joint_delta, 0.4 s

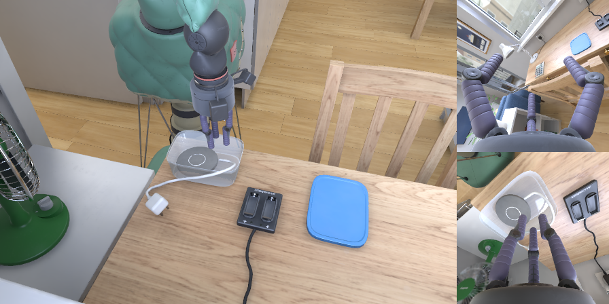R joints 51 -1 32 123 -48 13 85, 241 -416 108, 6 1 -100, 100 -1 6, 25. L joints 10 18 29 102 84 66 5, 525 21 361, 29 -96 -7, -89 -24 -38, 102. Torso joints 254. Camera 417 -962 631, -19 69 -70, 96 27 0

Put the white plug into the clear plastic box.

R616626238630999453016537 L500500500500500499500500
